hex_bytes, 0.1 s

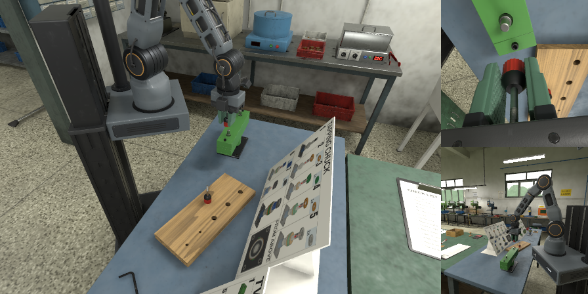R 27 456 711, -1 100 0, 88 0 -48, 22. Base. Camera 645, 1 63 78, 100 -1 0

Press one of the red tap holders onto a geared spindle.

8407FC86A802801777FDD800800800
